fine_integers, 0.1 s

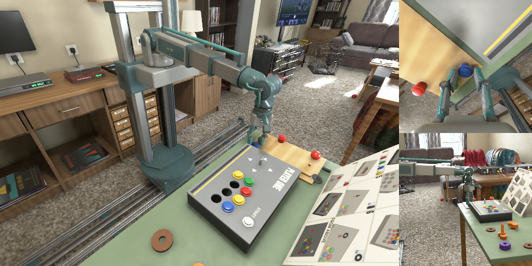R 741 -66 46, 0 0 -100, -74 -67 0, 38. Base. Camera 1004 -672 513, -57 60 -57, 72 69 1
74062,-6623,4641,28698,-12742,-59,3779,0,0,0

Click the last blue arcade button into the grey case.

74052,-6611,4626,28701,-12742,-37,1175,2,16,0
